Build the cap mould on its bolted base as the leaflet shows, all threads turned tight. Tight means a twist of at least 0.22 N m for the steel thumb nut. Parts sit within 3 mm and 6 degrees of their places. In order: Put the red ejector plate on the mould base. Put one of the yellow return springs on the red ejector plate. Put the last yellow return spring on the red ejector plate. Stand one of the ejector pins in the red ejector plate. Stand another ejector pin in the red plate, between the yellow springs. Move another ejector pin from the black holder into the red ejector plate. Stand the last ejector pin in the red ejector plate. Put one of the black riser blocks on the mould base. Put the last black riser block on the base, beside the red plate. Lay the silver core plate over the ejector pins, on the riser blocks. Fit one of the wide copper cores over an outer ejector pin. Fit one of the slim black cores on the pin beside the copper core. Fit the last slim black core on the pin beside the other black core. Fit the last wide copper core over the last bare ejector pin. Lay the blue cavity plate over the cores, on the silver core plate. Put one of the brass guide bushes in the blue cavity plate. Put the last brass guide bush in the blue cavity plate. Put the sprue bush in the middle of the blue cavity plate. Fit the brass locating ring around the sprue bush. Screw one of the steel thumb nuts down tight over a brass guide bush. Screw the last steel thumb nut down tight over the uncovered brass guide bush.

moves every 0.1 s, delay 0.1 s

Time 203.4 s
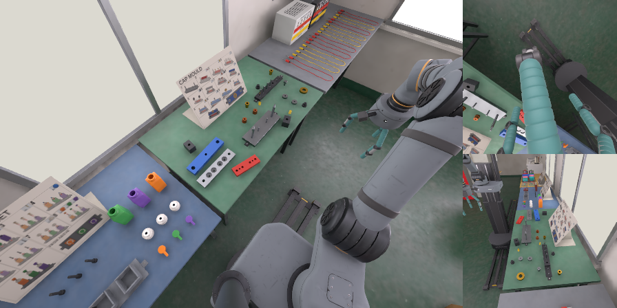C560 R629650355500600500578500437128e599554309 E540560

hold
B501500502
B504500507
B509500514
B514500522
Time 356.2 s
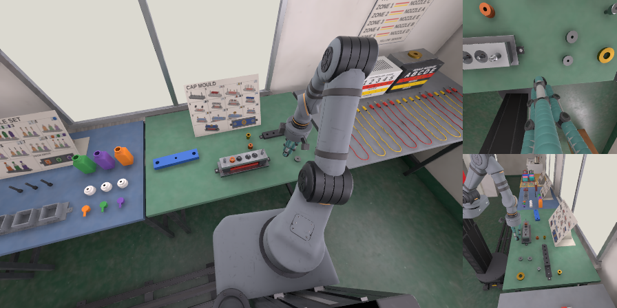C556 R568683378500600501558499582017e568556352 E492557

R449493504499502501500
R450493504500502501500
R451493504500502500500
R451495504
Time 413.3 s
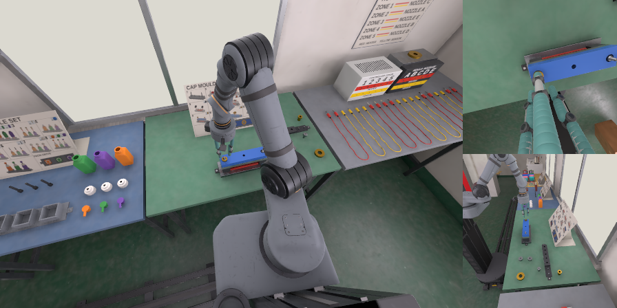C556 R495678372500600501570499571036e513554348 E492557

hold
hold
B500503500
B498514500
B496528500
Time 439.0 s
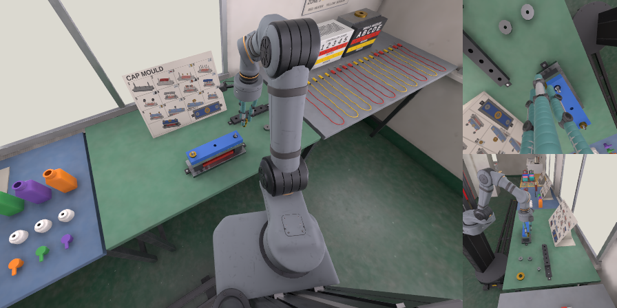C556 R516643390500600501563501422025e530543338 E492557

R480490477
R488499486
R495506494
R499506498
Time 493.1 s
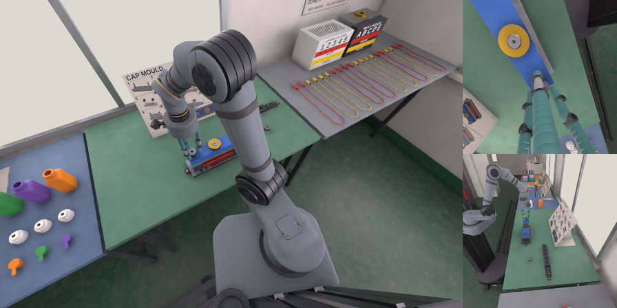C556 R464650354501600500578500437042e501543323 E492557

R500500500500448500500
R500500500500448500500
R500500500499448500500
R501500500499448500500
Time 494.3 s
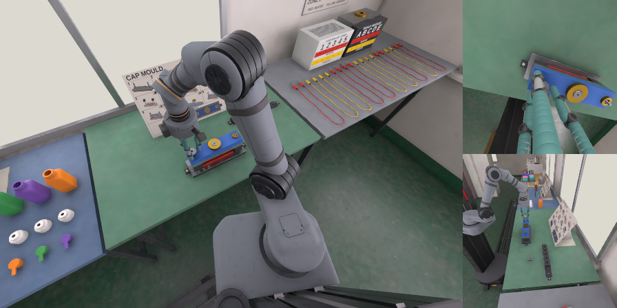C556 R464650354500600501485500599042e505544326 E492557

R501500500500448500500
R500500500499447500500
R500500500499448500500
R499500500500448500500
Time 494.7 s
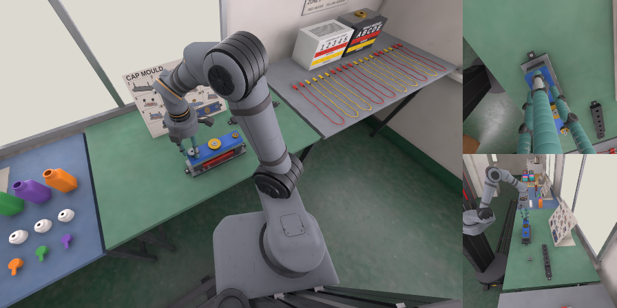C556 R464650354500600500418500558042e506545327 E492557

R500500500500448500500
R500500500500448500500
R500500500499451500500
R500500500499470500500
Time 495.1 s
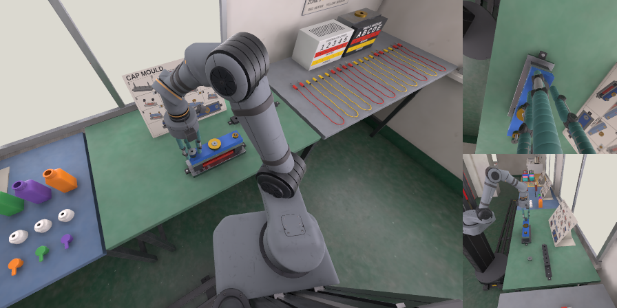C556 R464650354500600501401500483042e507546327 E492557

R500500500500490500500
hold
hold
R500500500500506500487
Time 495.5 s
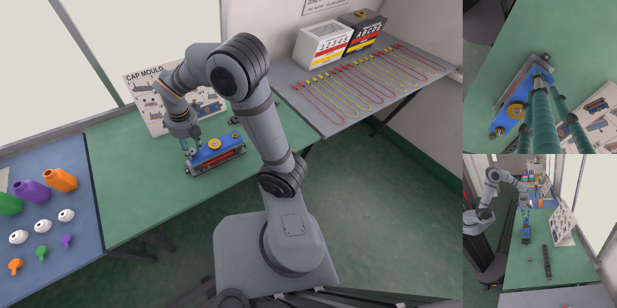C556 R464650354500600500406500466042e507546328 E492557

R500500500500514500500
R500500500500530500500
R500500500500544500500
R500500499500551500500
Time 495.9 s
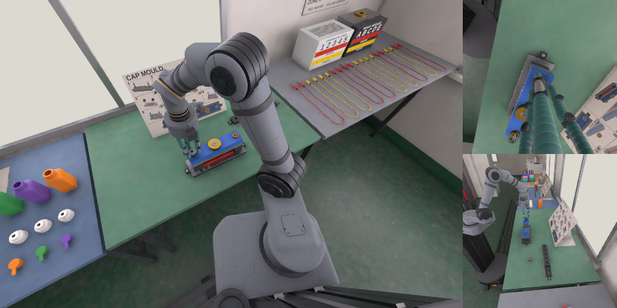C556 R464650354500600500400500498034e507546327 E492557

R500500499501552500500
R500500499500553500494
R499500500500553500500
R499500500500552500500
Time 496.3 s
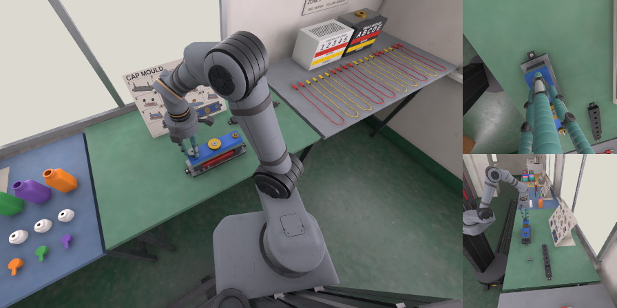C556 R465650354500600500429500571033e506545327 E492557

R499500500500552500500
R499500500500552500500
R499500500500552500500
R499500500500553500500
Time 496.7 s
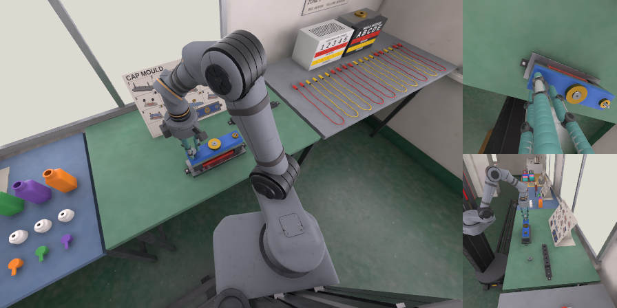C556 R464650354500600500501500600033e505544326 E492557

R499500500501552500500
R499500500501552499500
R499500500500553499500
R499500500500552500500
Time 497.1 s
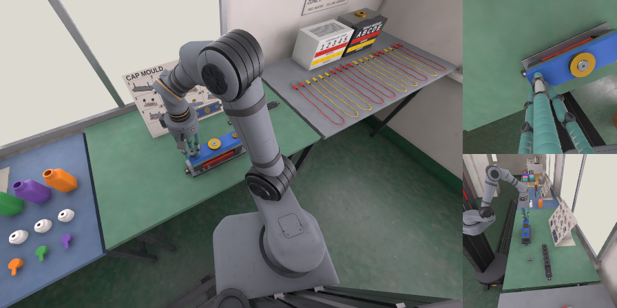C556 R464650354500600500572500569033e504544325 E492557

R500500500501552500500
R500500500501553500500
R500500500501553500500
R500500500501552500500
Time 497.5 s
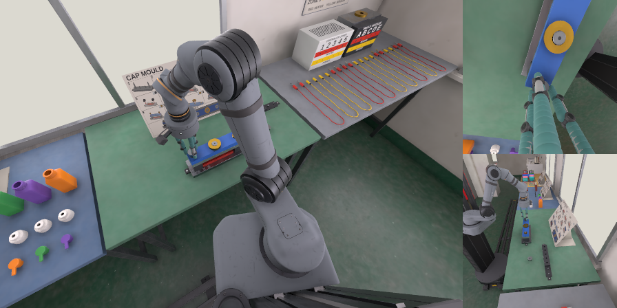C556 R464650354500600500600500496033e503543324 E492557

R500500500501552499500
R500500500501552499500
R500500500501552499500
R500500500501552499500
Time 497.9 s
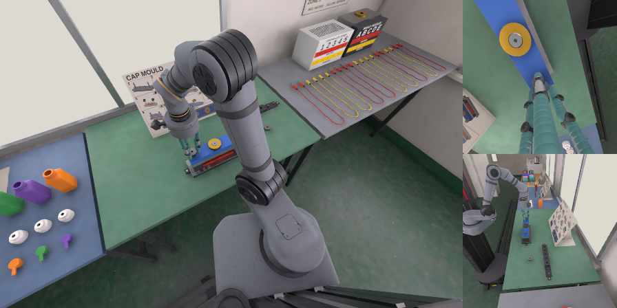C556 R464650354500600500567500426033e501543323 E492557

R500500500500552499500
R500500500500552499500
R500500499500552499500
R500500499500553499500e497499498
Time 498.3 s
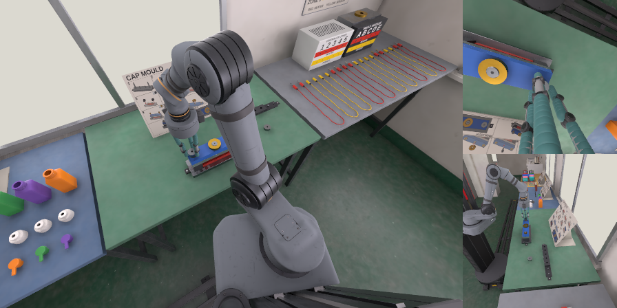C556 R464650354499600500494500400033e499542321 E492557

R500500499500549499500
R500500499500530499500
R500500499500510499500
hold
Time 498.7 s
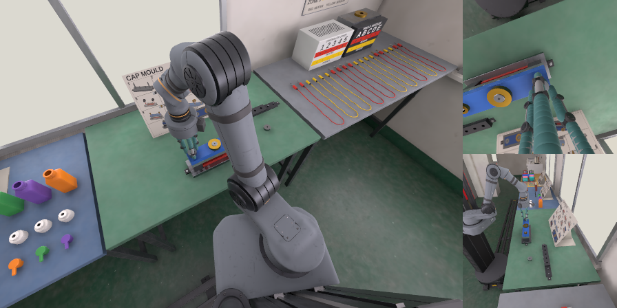C556 R464651354499600500441500419033e499542320 E492557

R500500499500500499500
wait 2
R500500499500494499510
R500500499500486499509
R500500499500470499500
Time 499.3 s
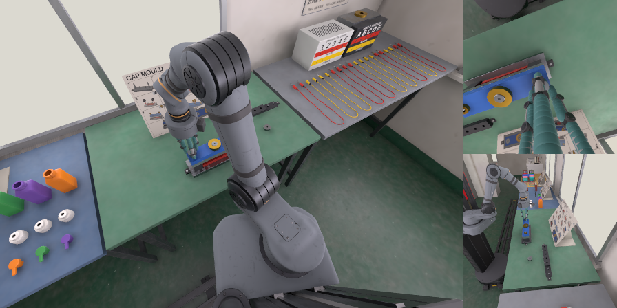C556 R464651354500600500443500418034e498542320 E492557

R500500500500455500500
R500500501499449500500
R500500501499448500500
R500500500499448500500
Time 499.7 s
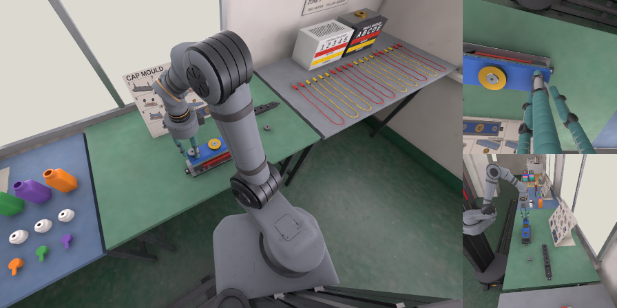C556 R464651354500600500499500400042e499542322 E492557

R501500500500447501500
R501500500500447501500
R500500500499448500500
R499500500499448500500
